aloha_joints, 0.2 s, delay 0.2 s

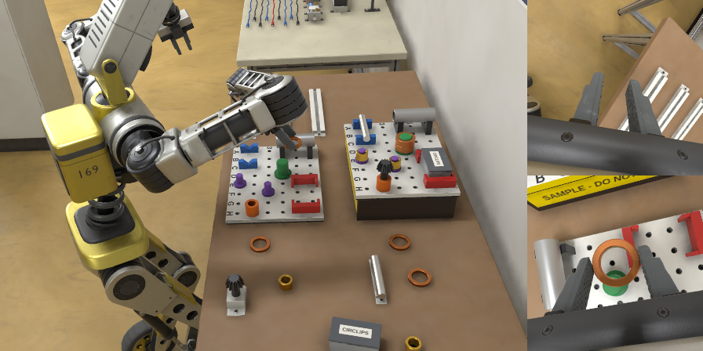R joints 115 21 -112 115 -103 87 122, 449 -100 152, 48 -28 -83, -50 -86 0, 51. L joints 92 89 -69 114 -98 101 -76, 378 456 224, 28 20 -94, 95 -16 25, 26. Torso joints 391. Base. Camera -155 -1159 976, 35 71 -61, 88 -48 -6
[1.614, 1.556, -1.207, 1.998, -1.710, 1.763, -1.323, 0.24, 2.001, 0.367, -1.948, 2.000, -1.801, 1.526, 2.135, 0.46, 0.391, 0.000, 0.000, 0.000]

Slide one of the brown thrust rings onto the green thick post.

[1.615, 1.556, -1.207, 1.998, -1.709, 1.762, -1.323, 0.24, 1.874, 0.230, -1.996, 1.970, -1.895, 1.508, 2.291, 0.37, 0.391, 0.000, 0.000, 0.000]
